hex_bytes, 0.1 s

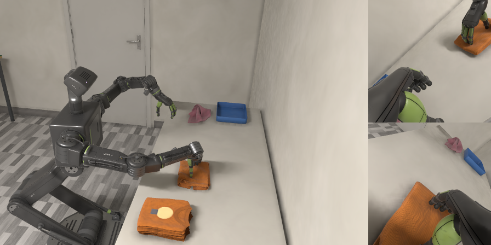R 81 1016 1370, 1 100 0, 7 0 100, 90, tips 15 -6 124, 21 99 125, 4 99 125, -13 99 122, -27 98 105. L -79 853 1681, 1 100 -1, -97 1 23, 69, tips 15 -5 125, 21 -89 126, 4 -89 126, -12 -90 122, -28 -91 108. Base. Camera 1827, 2 47 88, 100 -4 0

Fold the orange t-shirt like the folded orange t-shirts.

8008008098008008000F680080080080080080080C8017FF80080080080080080080080080080080080045C800800800800800800800800800800800800800800800800800800
